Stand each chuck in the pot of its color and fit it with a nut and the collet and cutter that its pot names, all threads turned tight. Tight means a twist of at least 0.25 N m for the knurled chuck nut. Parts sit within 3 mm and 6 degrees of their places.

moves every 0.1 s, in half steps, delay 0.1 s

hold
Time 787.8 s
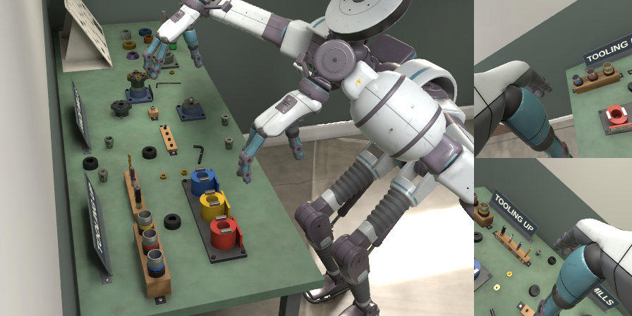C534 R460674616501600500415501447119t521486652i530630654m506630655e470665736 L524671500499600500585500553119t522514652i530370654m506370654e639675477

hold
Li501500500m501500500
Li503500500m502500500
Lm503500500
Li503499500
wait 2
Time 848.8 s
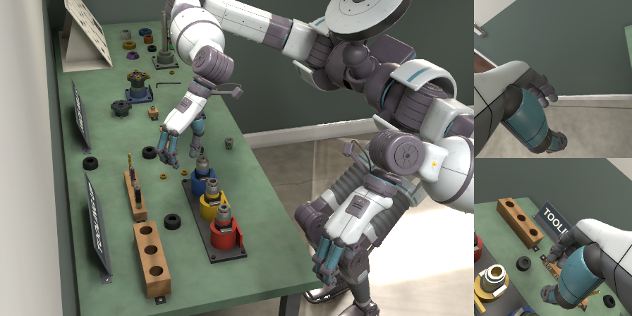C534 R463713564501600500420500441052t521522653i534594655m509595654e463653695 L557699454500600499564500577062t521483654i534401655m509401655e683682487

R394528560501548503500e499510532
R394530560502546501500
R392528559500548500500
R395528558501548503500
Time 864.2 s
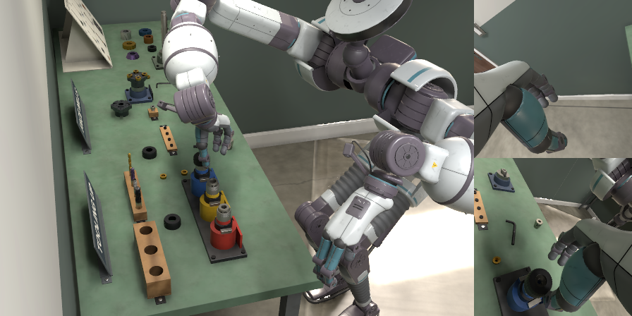C534 R486721577500600500551500586063t514515653i534598655m509599654e471638658 L558699454500600499564500577062t521483654i534401655m509401655e683682487

R468500548t508499501
R492500559t508504501
R519500555t506508500
R540500542t502511500e501486534
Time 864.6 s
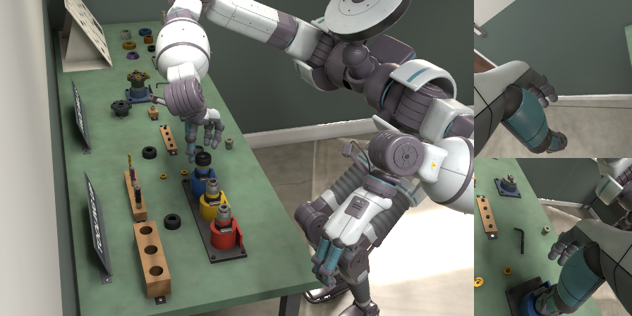C534 R482721588500600499552501585069t526509654i534598655m509599654e469638668 L557699454500600499564500577062t521483654i534401655m509401655e683682487

R556500516t498511500e506484508
R558500491t495508500e508488484
R548500466t492504499e510494461
R529500449t492500499
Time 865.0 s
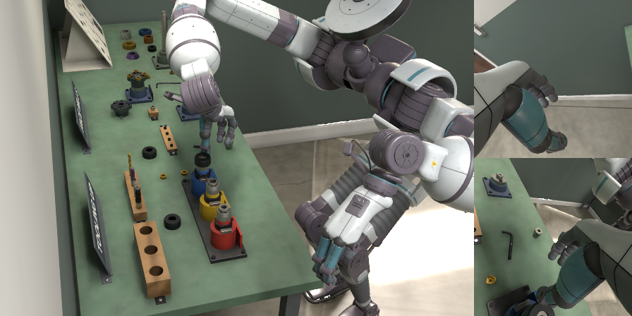C534 R493721587499600499552501585054t525524653i534598655m509599654e471636666 L558699454500600499564500577062t521483654i534401655m509401655e683682487

R501502443t494496500
R476502449t496494500
R456502469t499493500
R446500491t501493500
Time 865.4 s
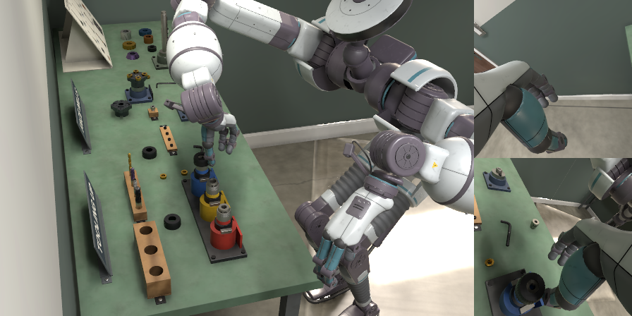C534 R491721578500600500552500586057t517521653i534598655m509599654e472637658 L558699454500600499564500577062t521483654i534401655m509401655e683682487

R447500517t504495501e493504521
R456500540t507498501e492496542
R481500555t509502501e490496552
R504502561t508507501e493492557
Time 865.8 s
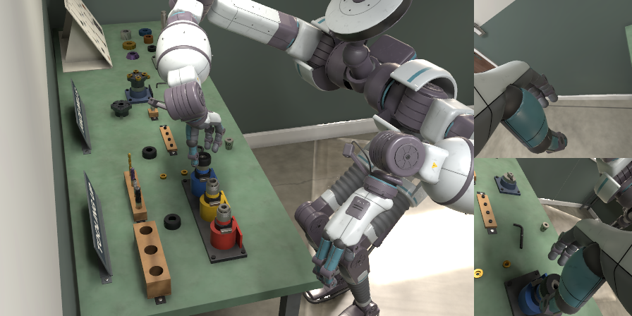C534 R481721583500600499552500586070t521509653i534598655m509599654e470639664 L557699454500600499564500577062t521483654i534401655m509401655e683682487

R520500556t504510500
R524498545t500510500
R517498525t498507500
Rt497501500
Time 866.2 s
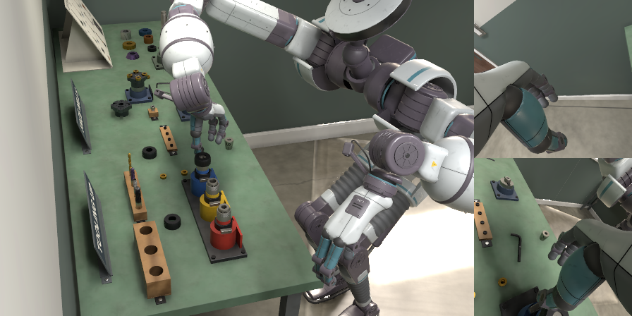C534 R485721592500600499552501586060t525518653i534598655m509599654e469637671 L557699454500600499564501577062t521483654i534401655m509401655e683682487

R499502502t497499500
hold
R500498500t499498500
R500480500
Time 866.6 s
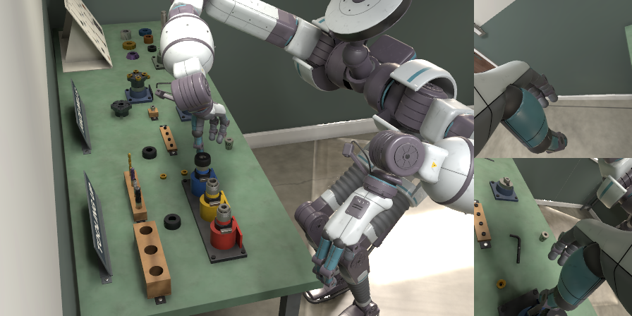C534 R485721592500600499552501586060t522518653i534598655m509599654e469637672 L557699454500600499564500577062t521483654i534401655m509401655e683682487

R497466503500496500500
R471472517500472500500
R444492533500444500500e496502522
R425512543500424500500e493508531
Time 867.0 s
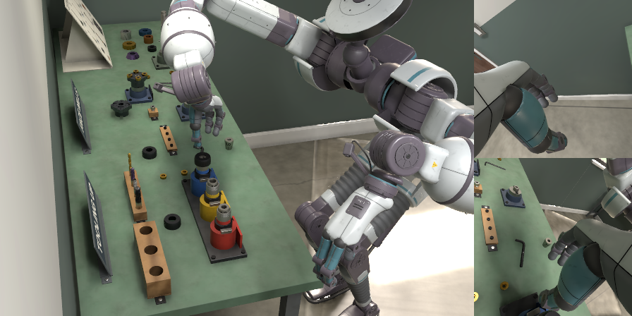C534 R479716596500600499534501594061t522517653i534598655m509599654e469636675 L558699454500600499564500577062t521483654i534401655m509401655e683682487

R419524548502416501500e491512543
R419528548501412503500e489520555
R419530548501410503500e492518571
R421530548501410503500e495518587
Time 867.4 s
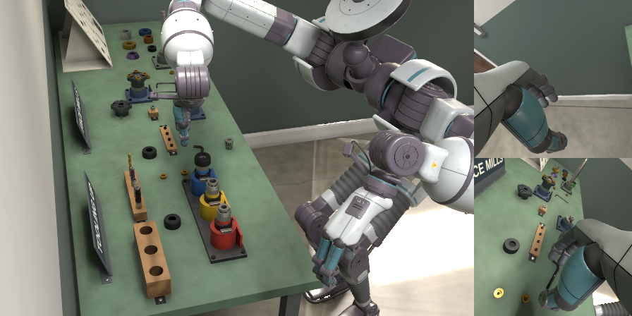C534 R464721604501600499480501598061t522517653i534598655m509599654e467639683 L557699454500600499564500577062t521483654i534401655m509401655e683682487

R421532548501410503500e498520601
R422536547499412504500e502526613
R426544546499412504500
R437552539497416501500e503570622
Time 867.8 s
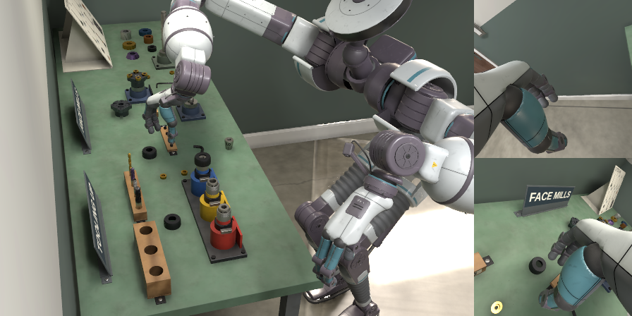C534 R448728614501600501425500566061t522517653i534598655m509599654e467643703 L557699454500600499564500577062t521483654i534401655m509401655e683682487

R449556531497426501500e503590618
R467552520497450503500e502582579
R484538509497476503500e500552540
R497520501
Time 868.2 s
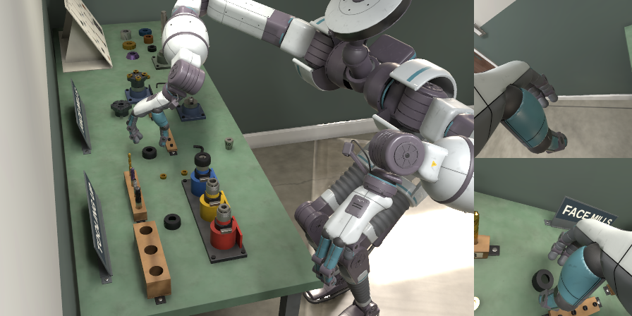C534 R438739620500600500404500526061t522517653i534598655m509599654e467660726 L557699454500600499564501577062t521483654i534401655m509401655e683682487

R501508498499498502500
hold
hold
R499510504t500502500i500498500m501499500
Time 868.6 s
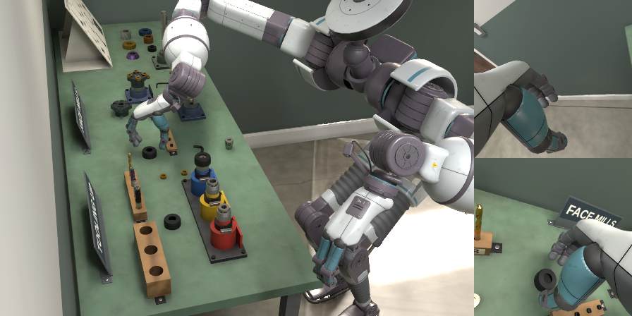C534 R438740620500600500403500525061t522517653i534598655m509599654e467661726 L558699454500600499564500577062t521483654i534401655m509401655e683682487

R496520505t500505500i500495500m501495500
R496530505
R497534501t499505500i500495500m500495500
R500530500t499504500i500495500m500495500
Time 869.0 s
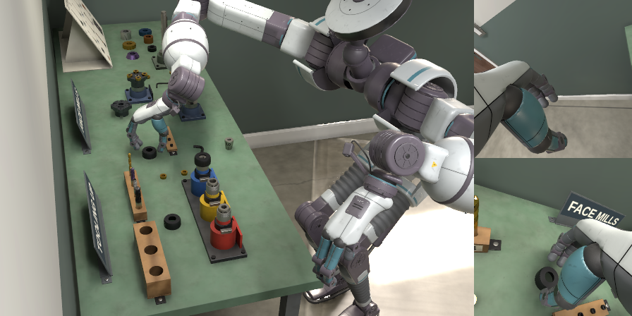C534 R437746621500600500403500525051t522522654i534594655m509594654e467664726 L557699454500600499564500577062t521483654i534401655m509401655e683682487

R500520500t500504500i500495500m500495500
Rt500504500i500495500m500495500
R502504501t500505500i500495500m500495500
Rt500505500i500495500m500495500
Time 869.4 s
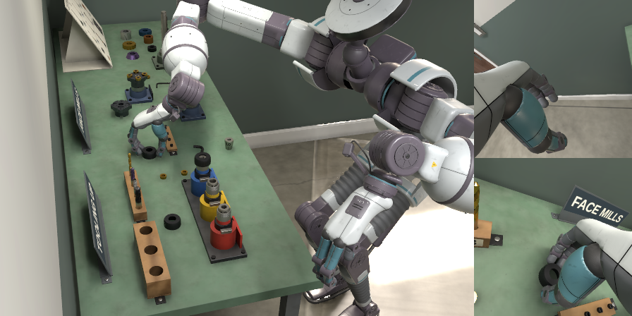C534 R437748621500600500403500525042t521526654i534588655m509588654e466665726 L557699454500600499564500577062t521483654i534401655m509401655e683682487

Rt500500499i500495500m499500500
Rt500505498i499498499m500498499
Rt501512497i499496498m500496498
Rt501516497i499495498m500494498
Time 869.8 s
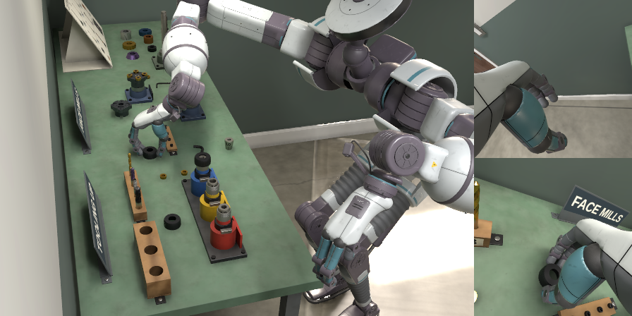C534 R438748621500600500403500525039t521527653i534586654m509587654e466665726 L557699454500600499564500577062t521483654i534401655m509401655e683682487

Rt501513498i500495499m500495499
Rt501513498i499494499
Rt501514497i499493499m499494498
R498496499t501515497m499493498
R498484499500498500500i499492499m500492498
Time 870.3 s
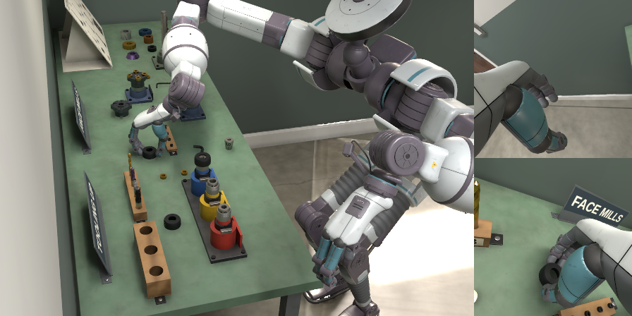C534 R438748621500600500403499525037t521529653i534586654m509587654e466665726 L557699454500600499564500577062t521483654i534401655m509401655e683682487

R501466498500494500500t501515497m500492498
R506432494500478500500e516472527
R512400483500460500500e522470540
R526388469500448500500e518488538
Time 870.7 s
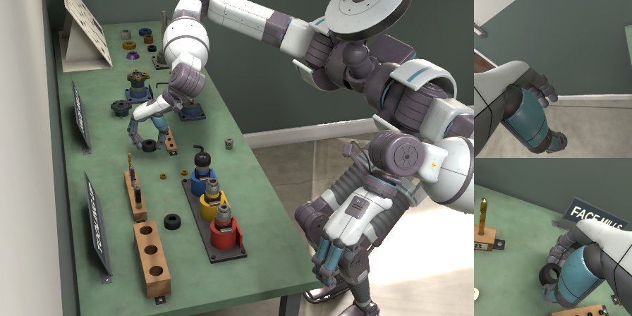C534 R438738620500600500401500515037t521529653i534586655m509586654e468662728 L557699454500600499564500577062t521483654i534401655m509401655e683682487

R538396452500440500500
R547416432500438500500
R558434414500436500500e493492478
R568456405501436498500e482506460
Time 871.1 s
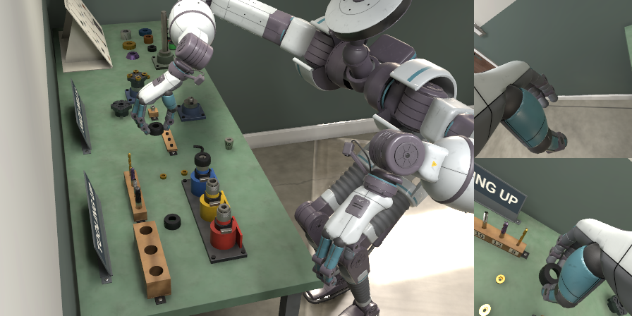C534 R448717606499600501406499466037t521529653i534586655m509586654e470658731 L557699454500600499564500577062t521483654i534401655m509401655e683682487

R571470400499436497500e481504453
R572474398499436497500e481492445
R573476401499438497500e483488441
R574476399499438497500e483488435
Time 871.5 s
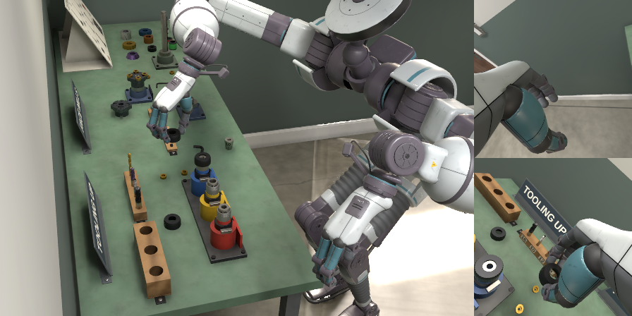C534 R463710585499600501431500428037t521529653i534586655m509586654e466657719 L557699454500600499564500577062t521483654i534401655m509401655e683681487

R574480399499436497500e482496424
R573478396498436499500e483498416
R572480398499438497500e485498410
R569488401499442497500e486506408
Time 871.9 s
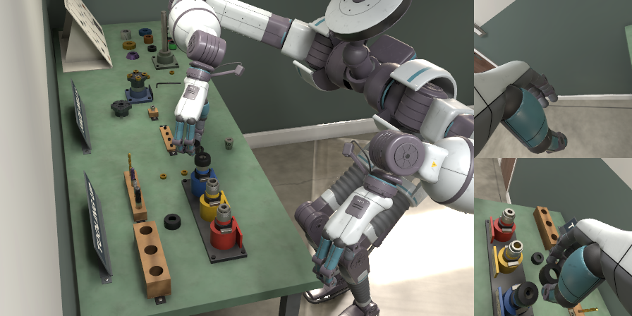C534 R478706564499600501470501405037t521529653i534586655m509586654e463655701 L557699454500600499564500577062t521483654i534401655m509401655e683682487

R564496410497450497500e489512411
R549512433499470497500e493512430
R533522454499486497500e497510450
R517524476
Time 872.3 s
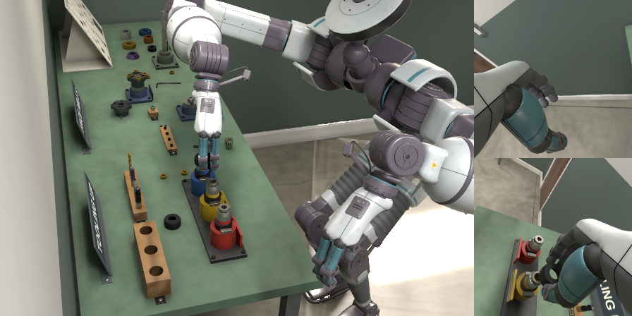C534 R489707549500600501494501400037t521529653i534586655m509586654e461657686 L557699454500600499564500577062t521483654i534401655m509401655e683682487

R505516491498500499500
hold
hold
R500500500
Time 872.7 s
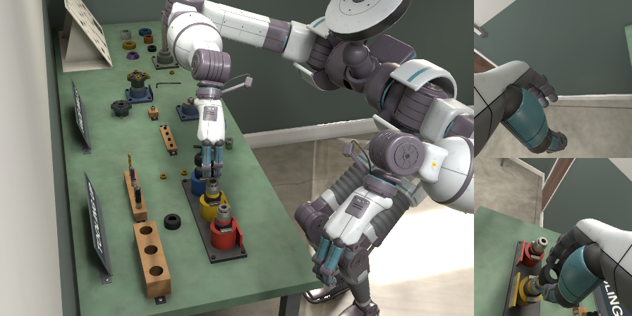C534 R490709548500600500494500400037t521529653i534586655m509586654e461658685 L557699454500600499564500577062t521483654i534401655m509401655e683682487

hold
R500502500
R499510502496500499500t501513498i499493498m500493498
R499522502492500497500t501512498m500494498
R499532502t501511498i499494498
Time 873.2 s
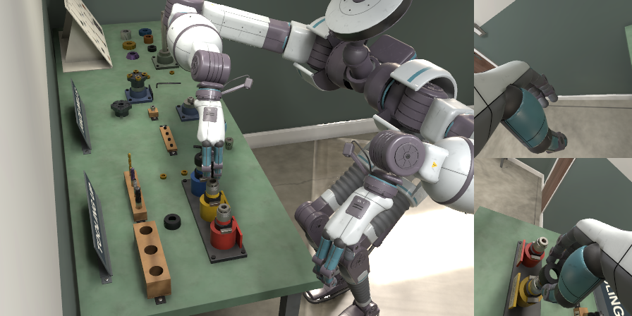C534 R490711548501600498494498400037t521528653i534585654m509586654e460660686 L558699454500600499564500577062t521483654i534401655m509401655e683682487

R499536502m500495498
R501532498
R501528498t501511498i500495499
R500518500
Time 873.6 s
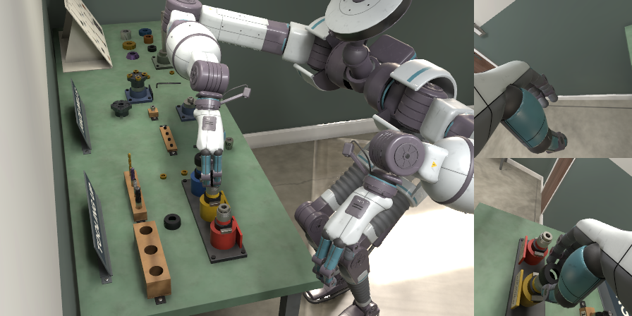C534 R489718548501600497494497400037t521528653i534586654m509586654e460664687 L557699454500600499564500577062t521483654i534401655m509401655e683682487

R499510502
R500504500497508501500t501511498
R502504501498520499500e503486497
R502502501500538500500m500496499 Le500500500
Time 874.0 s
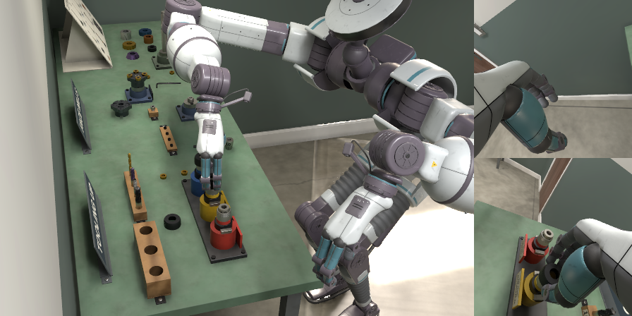C534 R489720548501600496490496401037t521528653i534585654m509586654e459665687 L557699454500600499564500577062t521483654i534401655m509401655e683682487

R502504501500556500500
R503504499500574500500e505486457
R501502498500584500500t503509499m500495499
R503504499502594501500
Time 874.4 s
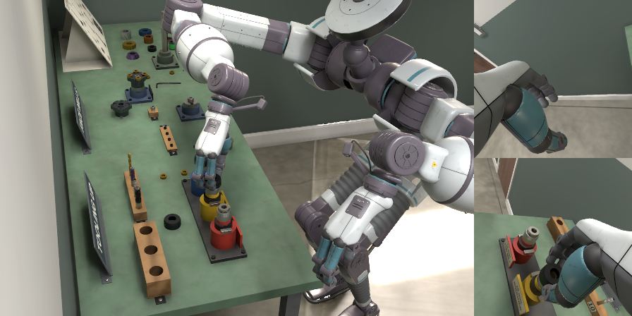C534 R490720548500600496449497414037t520529653i534585654m509587654e460661683 L557699454500600499564500577062t521483654i534401655m509401655e683682487

R503504499501602503500e522458395
R503504497501606503500
R501504496501608503500
R501504498504594501500e541460391
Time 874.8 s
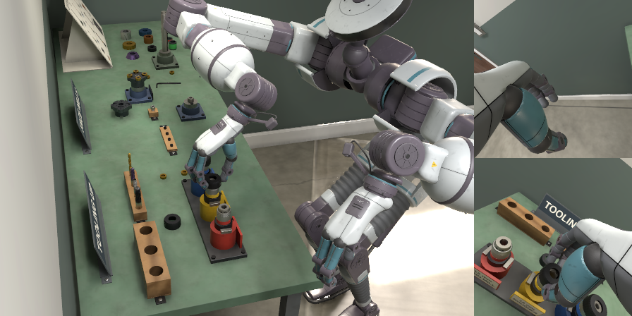C534 R490720548498600497405497470037t521529653i534586654m509587654e464654664 L558699454500600499564500577062t521483654i534401655m509401655e683682487

R503504499504574501500e547438415
R503502499503546503500e539446444
hold
R500504500502506501500
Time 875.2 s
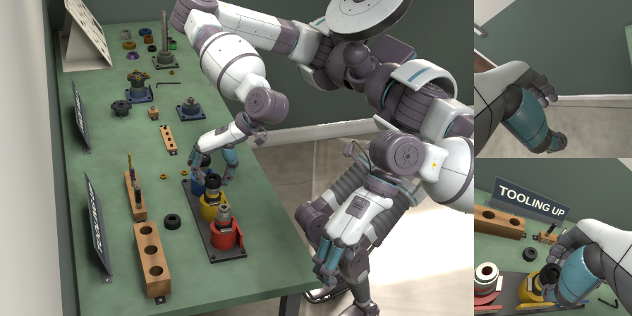C534 R490720548496600499401496515037t521529653i534586654m509587654e472645647 L558699454500600499564500577062t521483654i534401655m509401655e683682487

hold
hold
R492502493t501504499i499498499m500498499
R476502485t500499500i500501500m500501500
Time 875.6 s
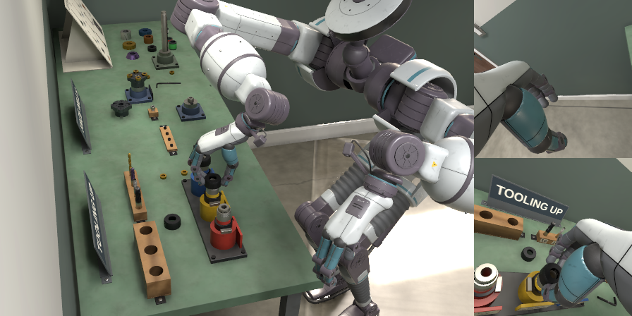C534 R490720548496600499401496516038t521528653i534585654m509587654e472645646 L558699454500600499564500577062t521483654i534401655m509401655e683682487

R462502476
R454502473t501502500
R447502483t501505499i500502500m500502500
R441502500t499506499i500502500m500502500
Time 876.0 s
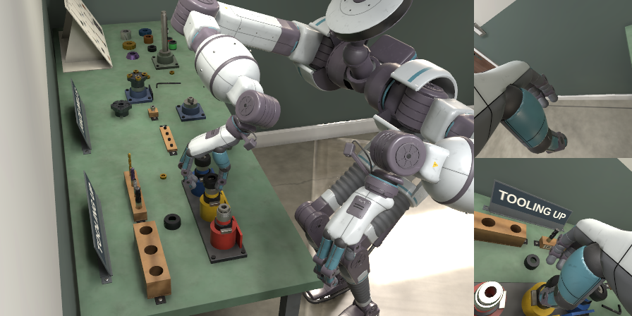C534 R482720543497600500401497516046t523520654i534587654m509588654e472646645 L558699454500600499564500577062t521483654i534401655m509401655e683682487

R446500521t498502499i500506500m500506500
R459498538t497497499i500509500m500509500e487496544
R483498549t496492500i500509501m500509501e487492548
R505500551t495492500i499506500m500506500e490490545
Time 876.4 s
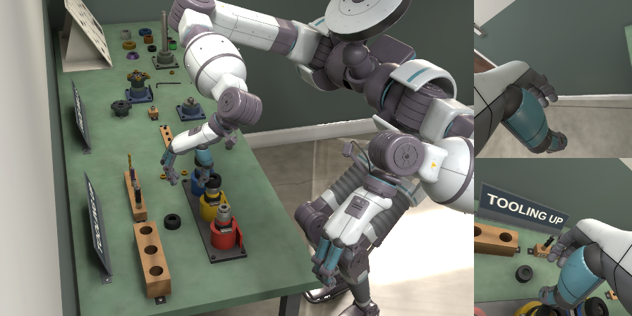C534 R473719548496600499401497517051t524523653i534594654m509595654e470646651 L557699454500600499564500577062t521483654i534401655m509401655e683682487

R527502544t495491500e494496528
R545504529t494488500e499496510
R555504507t496487500i500501500
R554504481t500485500
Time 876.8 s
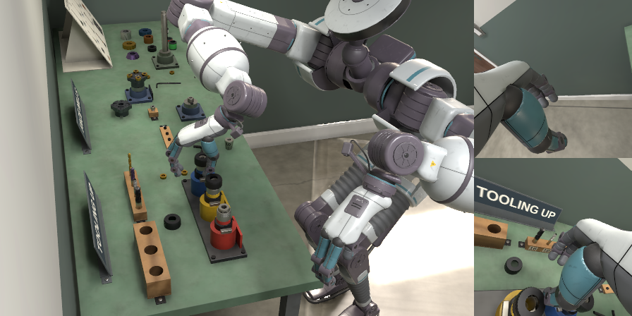C534 R480720556496600499401497516057t515521652i533598654m509599654e469645657 L557698454500600499564501577062t521483654i534401655m509401655e683681487

R539504461t504488500
R518502449t507493501
R495500449t508499501
R472500458t506503501
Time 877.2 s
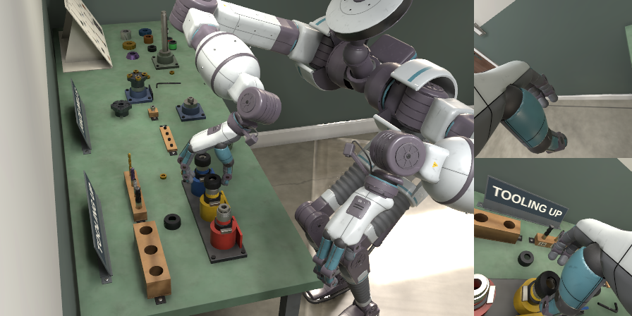C534 R485720548496600499401496516071t519507652i534598654m509599654e471645649 L558699454500600499564500577062t521483654i534401655m509401655e683681487

R459500477t504505501
R451498495t502507501
R453498517t500509500
R466498537t498508500
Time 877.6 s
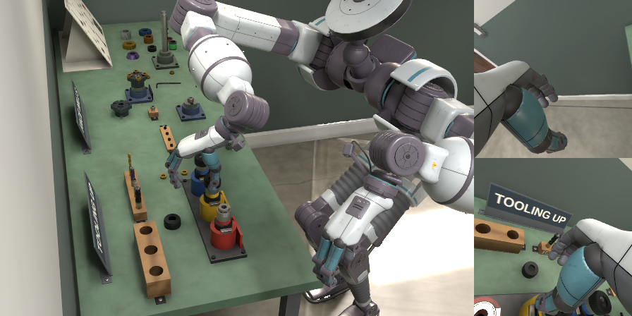C534 R476720544497600500401497516067t525511654i534598654m509599654e471646647 L557699454500600499564500577062t521483654i534401655m509401655e683681487

R485500550t496507500
R507500553t493505500e490490547
R529502544t491500500e496490528
R547504529t491495500e500492511
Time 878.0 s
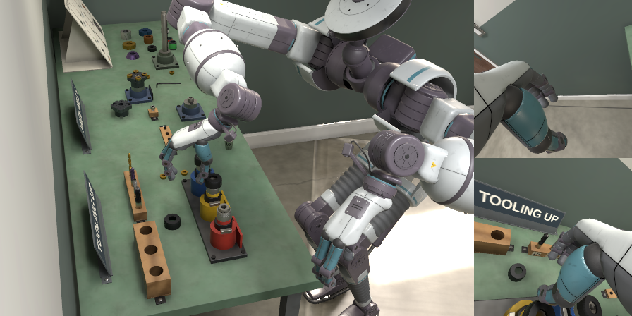C534 R474719554496600499402497517050t525528653i534599654m509599654e469645657 L557699454500600499564500577062t521483654i534401655m509401655e683682487

R555504507t492489500
R554504481t497486500
R539502461t502485500
R521502448t506488501
